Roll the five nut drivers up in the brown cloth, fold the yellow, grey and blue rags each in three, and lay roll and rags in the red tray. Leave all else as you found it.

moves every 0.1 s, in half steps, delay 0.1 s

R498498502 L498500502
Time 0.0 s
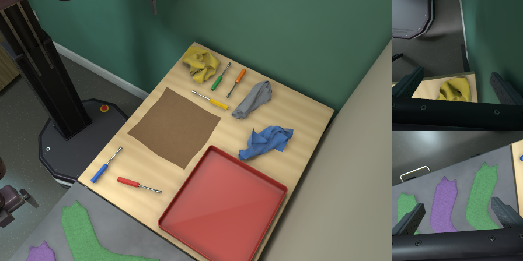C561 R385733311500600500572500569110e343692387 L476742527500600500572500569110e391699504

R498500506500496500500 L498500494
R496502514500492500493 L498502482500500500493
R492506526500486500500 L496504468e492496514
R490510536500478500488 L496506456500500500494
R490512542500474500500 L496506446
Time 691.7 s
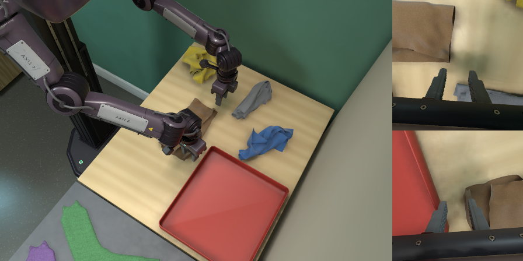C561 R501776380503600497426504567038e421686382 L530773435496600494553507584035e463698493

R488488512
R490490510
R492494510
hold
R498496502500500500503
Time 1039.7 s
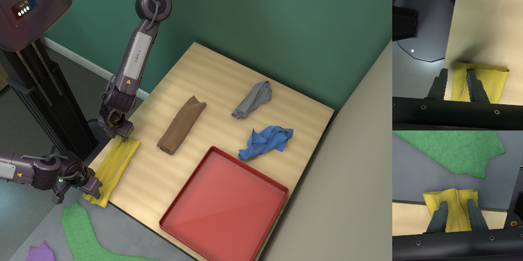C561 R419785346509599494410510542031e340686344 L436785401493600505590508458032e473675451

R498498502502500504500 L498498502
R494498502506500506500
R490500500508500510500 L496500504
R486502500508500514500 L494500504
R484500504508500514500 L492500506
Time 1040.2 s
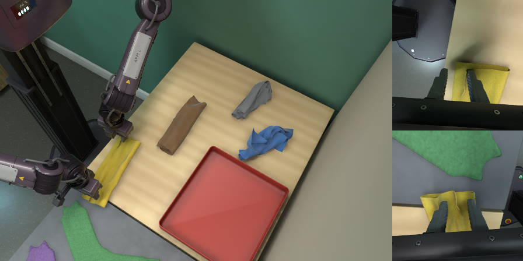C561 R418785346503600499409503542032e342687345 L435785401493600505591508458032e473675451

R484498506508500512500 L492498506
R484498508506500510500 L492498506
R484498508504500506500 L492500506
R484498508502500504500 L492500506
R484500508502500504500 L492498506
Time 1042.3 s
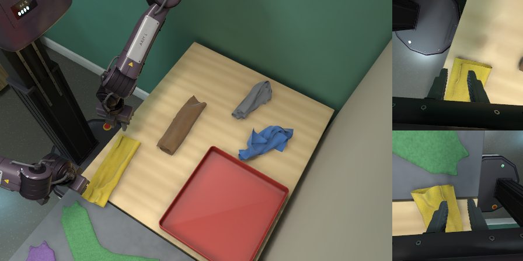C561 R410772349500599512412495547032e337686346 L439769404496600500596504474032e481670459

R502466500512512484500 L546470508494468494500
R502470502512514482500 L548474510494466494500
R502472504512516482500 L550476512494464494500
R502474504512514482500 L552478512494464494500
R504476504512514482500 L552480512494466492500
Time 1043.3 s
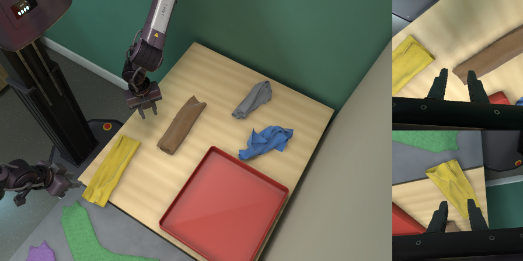C561 R412758349535589528427507568032e319677350 L466757409510599491593493535032e488663479

R504484504512514482500 L556492512494466494500
R504484504510514482500 L556494512494464494500
R504484504510514482500 L554496512492464494500
R506484504512514482500 L554498512492466492500
R506484502512514482500 L554500512494466492500
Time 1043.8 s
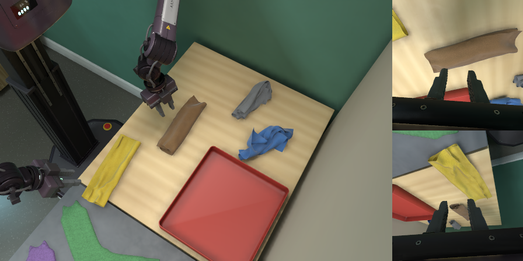C561 R413754349553578532438510578032e312676358 L481756411520598490576491564032e489661486

R506484504512514482500 L554502510494466494500
R506484504512514482500 L552504510494466494500e502496506
R506484504512516482500 L554506512494466492500
R506484504512516482500 L554506512494466492500
R506486504512514482500 L554508512492466494500
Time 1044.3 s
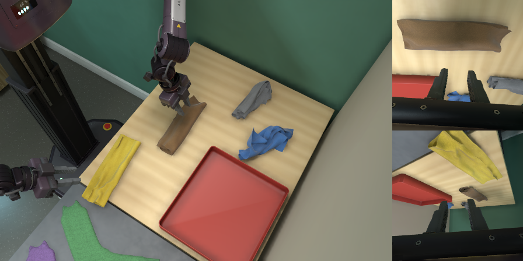C561 R415749350571563532453509588032e310677366 L498757414530595493548491587032e489661489

R508486502512514482500 L554510512492466494500
R508486504512514482500 L554512512494464492500
R510486506512514482500 L554514510494464492500
R510488504510514482500 L554514510494466492500
R508488502510514482500 L554516510494466494500e498506484
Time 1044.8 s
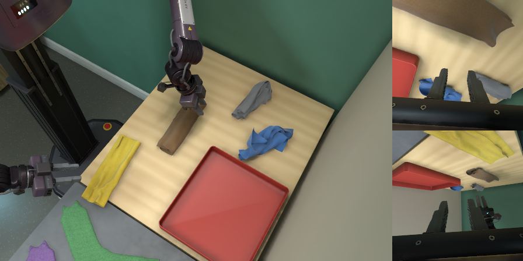C561 R418746350583548528465506594032e309678375 L511760417537593498519494598032e487663488

R508488504512512484500 L550518510492468494500e498506482
R508490504510512486500 L546516510494472494500
R506492504508510488500 L534514508496478494500
R504496504506506492500 L524510506496484496500
R502498502502504496500 L512504504498492498500
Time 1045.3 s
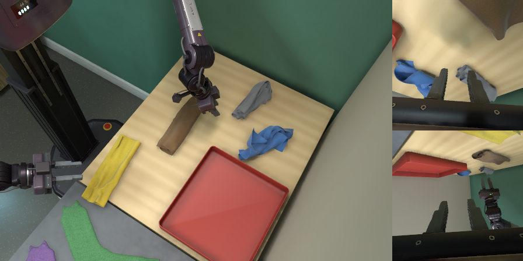C561 R420743351592532522477500597032e311681382 L525765420542591505489499599032e486666484

R500498500500502498500
hold
L498498502
hold
R498498502 L500500504496496500500
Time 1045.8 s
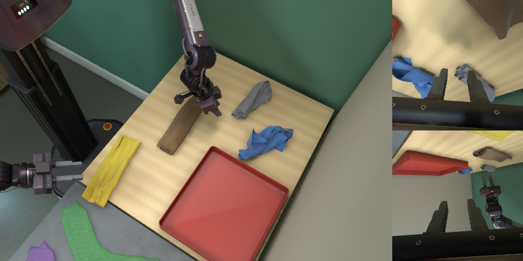C561 R421743351593531521478500598032e311681382 L526766420542591506487500599032e486666484

L502500506490494500500
L504502510484490500500
L508504514480488500500
L508504516476486502500
L510504516474484502500
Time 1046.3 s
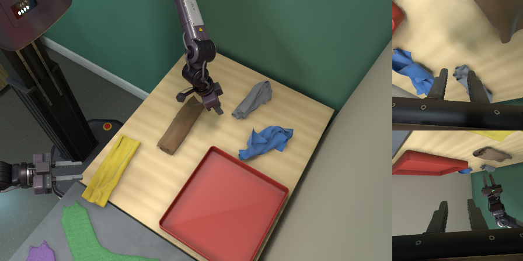C561 R420743351593531521478500598032e311681382 L528766422542591497479513597032e486666490

L510506518474484500500
L510508518474484500500
L510508518472484500500
L512506518472484500497
L512508518474484500500e482508534
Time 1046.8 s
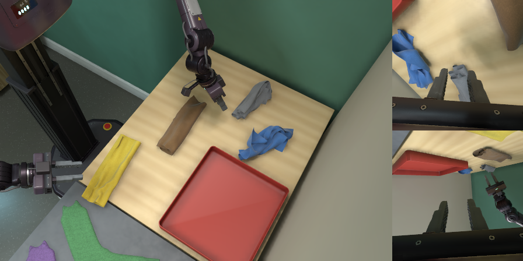C561 R420743351593531521478500598032e311681382 L531769426543588481464536586032e483665501

L512508518474484500500e476514532
L512508520474484500500e478512530
L514508522474484500500e478510526
L514508520474484500500e478512522
L512510522474484500500e476516520
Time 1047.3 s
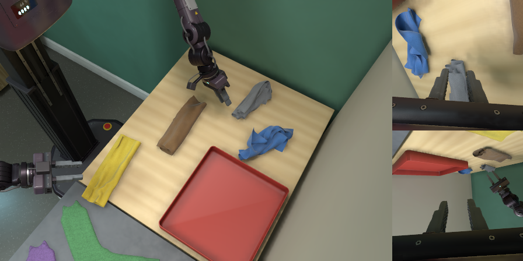C561 R420743351593531521478500598032e311681382 L535771432547582467452555568029e477668510

L512510520476486500500e474520516
L512508520478486500500e474520512
L508506514482490500500e478518508
L504506512488494500500e484514504
L502502506494496500500
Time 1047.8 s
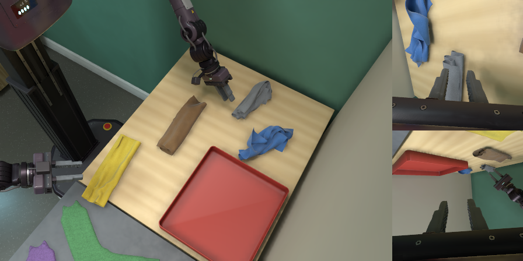C561 R420743351593531521478500598032e311681382 L538774436551575457444566550029e471672514

hold
hold
hold
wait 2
L496496498
hold
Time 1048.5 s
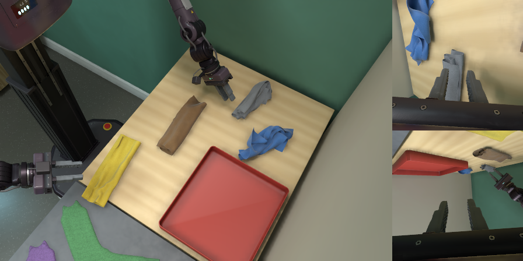C561 R421743351593531521478500598032e311681382 L539774437551574457444567548029e470673515

L498498498
hold
hold
L500500502498500498500
L502502504496500498500e490510498
L504506504494500496500e486516498
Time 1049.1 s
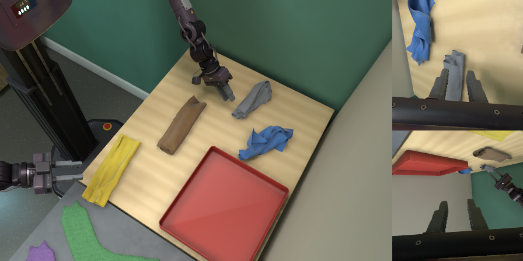C561 R421743351593531521478500598032e311681382 L539774436552574457444568548029e469673514

L506508506494500492500e486518496
L508510506494500492500e486518492
L508510504492500492497e486520488
L510508502492500490500
L510508500492500490500
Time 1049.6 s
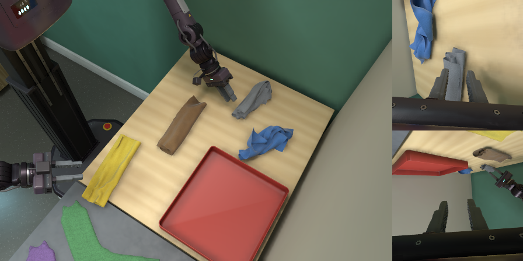C561 R420743351593531521478500598032e311681382 L541777438556568452448574544029e466678513

L510508500492500492500
L508510498492500492500
L508508498494500492500
L506508496494500492500
L508508494494500494500
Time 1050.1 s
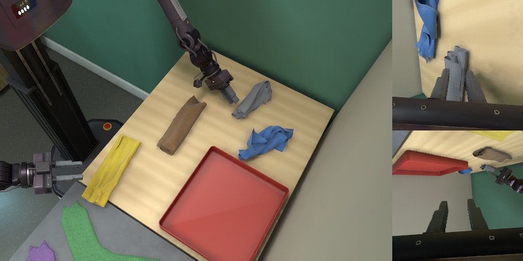C561 R421743351593531521478500598032e311681382 L544780437561560448454580538026e463682508

L508508492496500494500
L508506490
L508504492498498498500
L510500492
L510498492
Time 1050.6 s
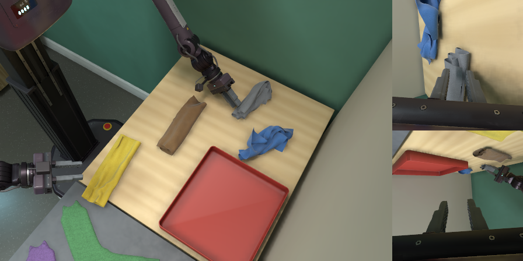C561 R421743351593531521478500598032e311681382 L547782435564555446458584535026e463686502

L506498494
L504500498
hold
hold
L498498500
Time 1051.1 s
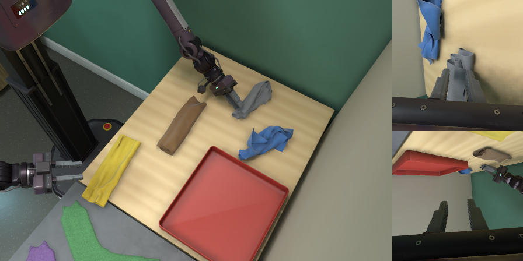C561 R420743351593531521478500598032e311681382 L549782433564555446458584535026e463686499

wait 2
L496498502
L496498504500502498500
L496500504
L494500504
L496502502
L500502500
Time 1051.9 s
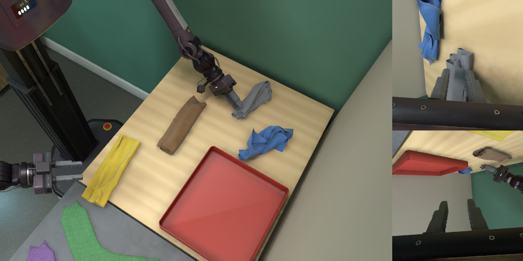C561 R420743351593531521478500598032e311681382 L548782434564554445459584535026e463686500

L502502496
L504500496
L506498496
L506496498
L504498496
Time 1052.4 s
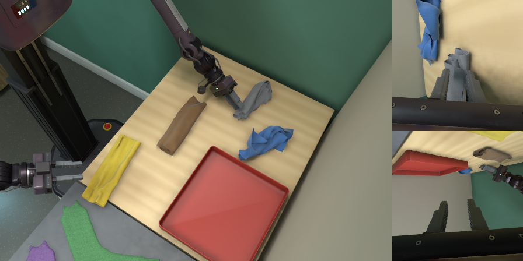C561 R421743351593531521478500598032e311681382 L549783433564554445459584535026e463687498

L504498496
L502498496
L500498498
hold
L500498500
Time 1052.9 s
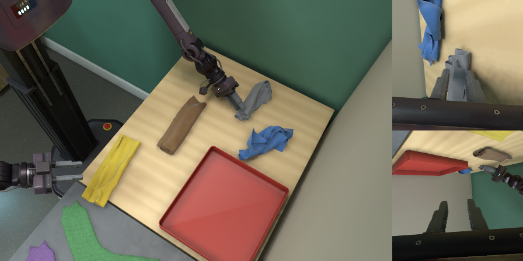C561 R420743351593531521478500598032e311681382 L550783432564554445459584535026e464687496

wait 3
L498496500
L500494498
L502492500
L502490498
L502492498
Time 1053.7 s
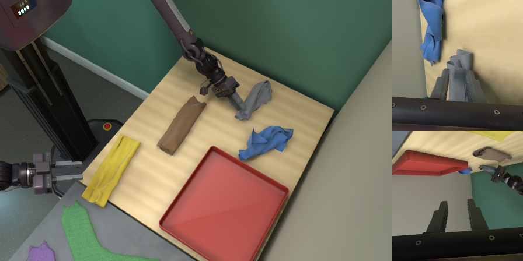C561 R420743351593531521478500598032e311681382 L551782432564554445459584535026e464687496

L502492498
L504490498
L502490498
L502492498
hold
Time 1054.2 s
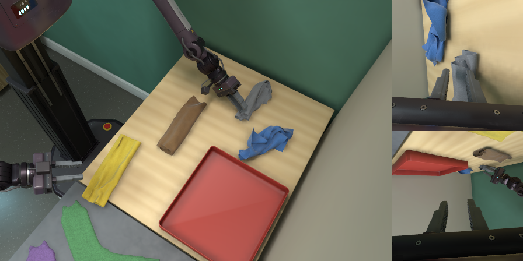C561 R420743351593531521478500598032e311681382 L552780431564554445459584535026e465686497

L500494498
L500496500
hold
hold
hold
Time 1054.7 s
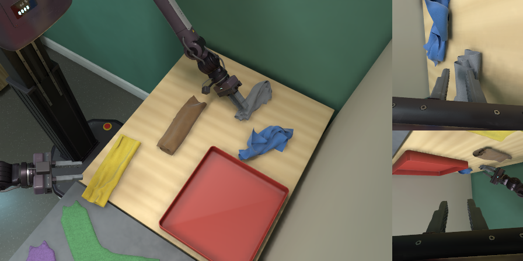C561 R420743351593531521478500598032e311681382 L553779431564554445459584535026e465686497

L496498500502498502500
L496498502506498506503
L496498504510498510500
L496496504512498514505
L496498506514498516500
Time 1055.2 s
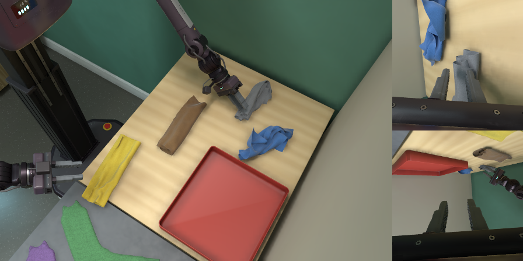C561 R420743351593531521478500598032e311681382 L552779431561561449453579539026e466684499

L496498506514498518508e524478504
L496496504514498518500
L496498504516498518500
L496500504516498520500
L498498502516498520504e512498480
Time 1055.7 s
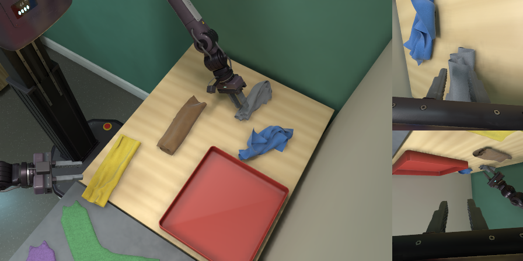C561 R421743351593531521478500598032e311681382 L551779432550577460440564548034e471679500

L498502502516496518500
L496506502514496518500
L496510500512496518500
L498514500512496516500
L498514498508498510500
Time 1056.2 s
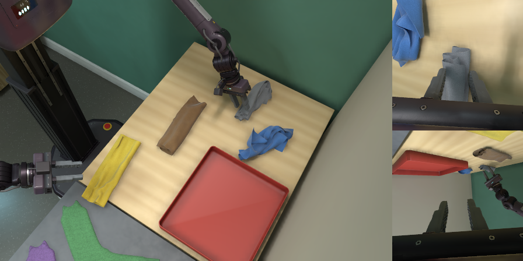C561 R421743351593531521478500598032e311681382 L551782432537589472429546553038e475679493

L498510500
L496508502
L498504502
hold
hold
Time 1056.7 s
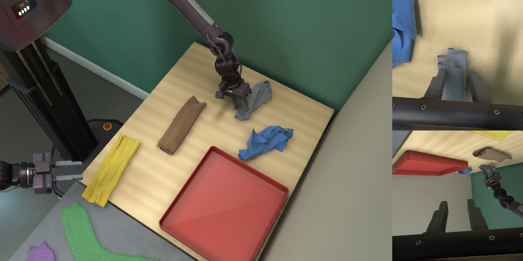C561 R420743351593531521478500598032e311681383 L551784432534590475427543553038e476679487

L498498500
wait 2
L498500500
hold
L498500500
L498500502500500500497
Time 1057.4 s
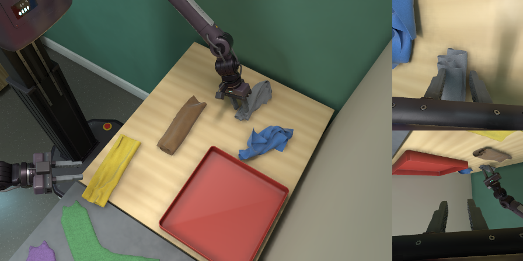C561 R420743351593531521478500598032e311681383 L551785432534590475427543553038e476679487

L498500502
L498500502
L496500502500500500495
hold
L494502504
hold
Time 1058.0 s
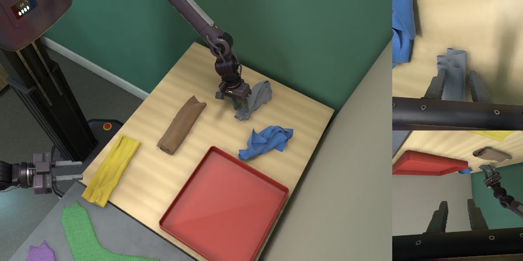C561 R420743351593531521478500598032e311681382 L551785432534590475427543554037e476679486

L496500504500500500494
L494500504500500500491
L496500502500500500500
L496500502500500500497
L494498502
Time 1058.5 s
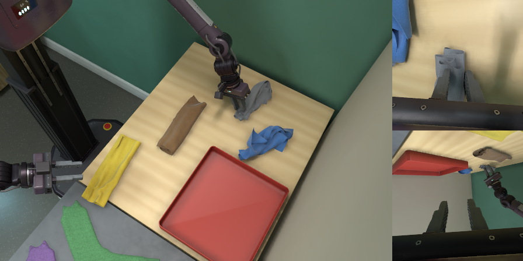C561 R420743351593531521478500598032e311681382 L550786433534591475427542554020e476679487

hold
hold
L498500502
L498500502500500500497
L498498502500500500496
hold
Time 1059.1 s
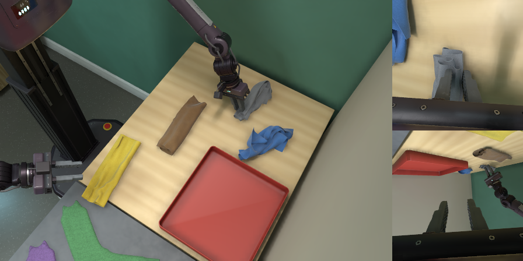C561 R420743351593531521478500598032e311681382 L550786433534591475427542554017e475680488

L498498500500500500503
hold
hold
hold
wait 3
L496498502502500502500
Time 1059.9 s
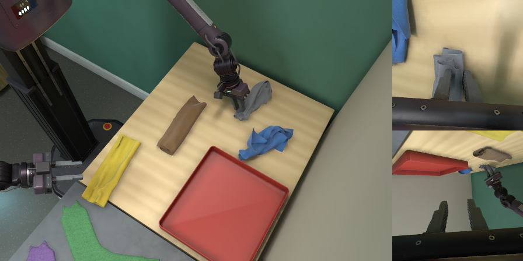C561 R420743351593531521478500598032e311681383 L550786433534591475427542554020e475680488

L496498502504500504500
L498496500504500506500
L498496500506500508500
L500496502506500508500
L498496502508500510500
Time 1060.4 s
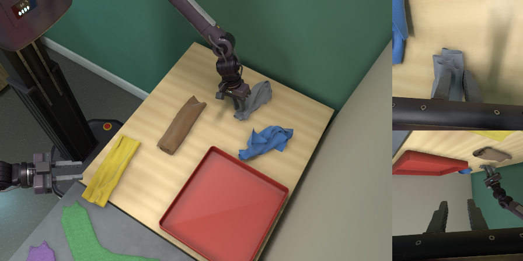C561 R420743351593531521478500598032e311681382 L549786433529593479425536555020e477678484

L498496500508500510500
L498494500508500510500
L500496502508500510500
L502494502508500508500
L510488500508498502500e505480440
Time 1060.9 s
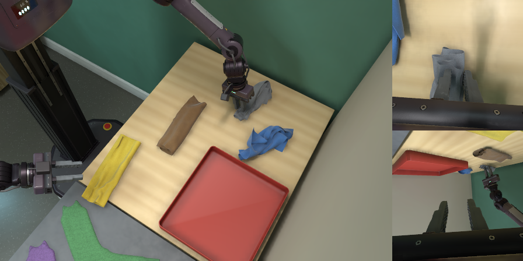C561 R421743351593531521478500598032e311681383 L550785434520597485422525557020e480675472

L506490502506498504500e500488466
L484500504506500512497
L476506504504502512496
L488500502500502504508
hold
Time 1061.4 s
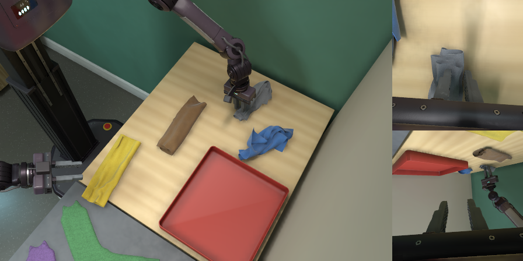C561 R420743351593531521478500598032e311681383 L549785433513599490421517558020e480672463

hold
hold
hold
L498496500500500500497e496508506
Le494510506
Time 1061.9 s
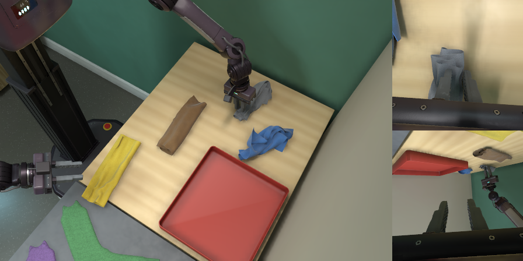C561 R420743351593531521478500598032e311681382 L550785433514598490421517558018e481672463

hold
L496496502500500498508
hold
hold
hold
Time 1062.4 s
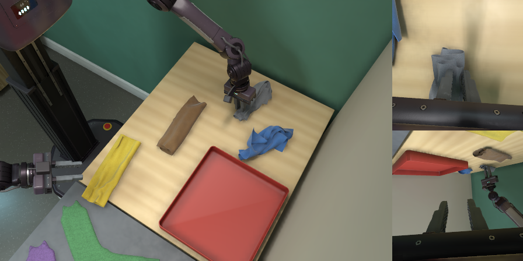C561 R420743351593531521478500598032e311681382 L550785433514598490421518559015e479674465

hold
L498496502500500500497
L498496500
Le498502498
hold
hold
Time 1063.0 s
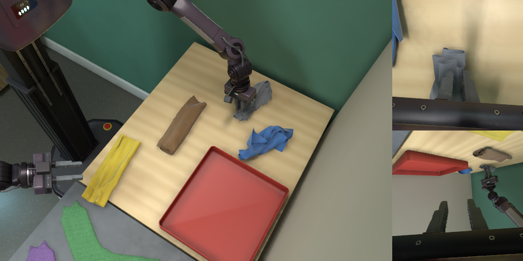C561 R420743351593531521478500598032e311681382 L550785433514598490421518559013e479673464

hold
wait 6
L498496502500498500497e498504502
L498496502500498500494e496508504
L498496502e496506504
L498494502500500500494e496504502
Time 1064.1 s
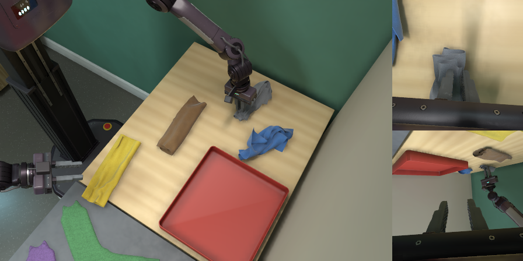C561 R420743351593531521478500598032e311681382 L550785433514598490420517558008e479675465

L498494500500500500495e496504500
Le496504500
hold
hold
hold
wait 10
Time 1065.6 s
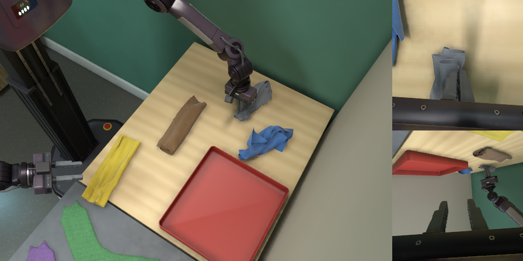C561 R420743351593531521478500598032e311681382 L550785433514599490420517558002e478676466

L496494504
hold
hold
hold
L496494502498500498500
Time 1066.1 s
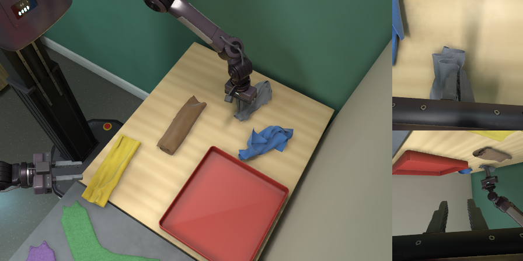C561 R420743351593531521478500598032e311681382 L550784433514599490420517558002e477677467

L498490500496500496500
L498488502494500494500
L496484500492502492500
L496482500490504488500
L498480498488504484500
